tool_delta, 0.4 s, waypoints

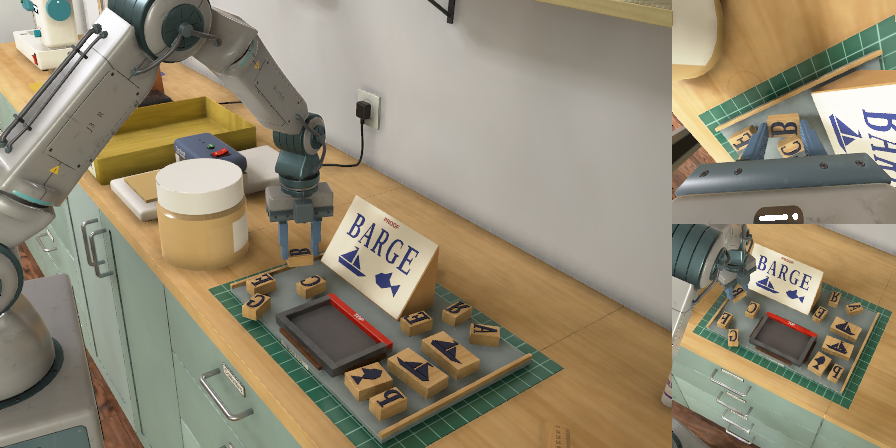R -55 613 1049, 0 100 0, 97 0 24, 44. Base. Camera 1561, 1 47 88, 100 -2 0

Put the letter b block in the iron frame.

R446513478500501501494 B500500500
